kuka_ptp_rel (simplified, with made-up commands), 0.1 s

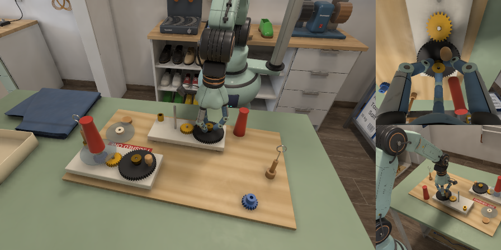R joints 0 16 111 0 42 -155, 427 3 895, 1 0 -100, -91 41 -1, 24, tips 0 -19 147, 18 9 148, -17 11 147. Torso joints 212. Base. Camera 924 84 1318, -73 -22 -65, -30 95 1

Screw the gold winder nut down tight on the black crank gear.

PTP_REL {A1 -0.15, A2 0.11, A3 -0.14, A4 -0.17, A5 0.12, A6 12.70}
GRIP(6.7)
SET_thumb({thumb_x 0.0, thumb_y 3.0, thumb_z -1.2})
SET_index({index_x -3.0, index_y -1.9, index_z -2.1})
SET_middle({middle_x 3.7, middle_y -2.7, middle_z -2.1})
